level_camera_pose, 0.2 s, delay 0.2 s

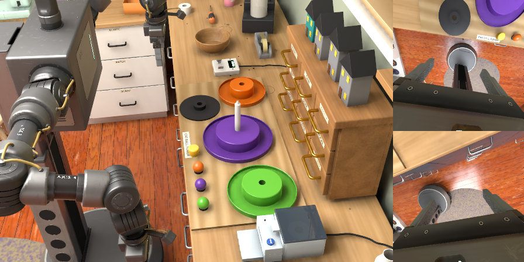R -184 1032 717, 6 99 8, 0 8 -100, 110. L -172 865 1448, 0 100 0, 1 0 -100, 110. Base. Camera 2020, -3 65 76, 100 5 0
R454758429506599508500508400110 L457716612500600500501500400110 B500500500

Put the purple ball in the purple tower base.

R458769451512598516518514403110
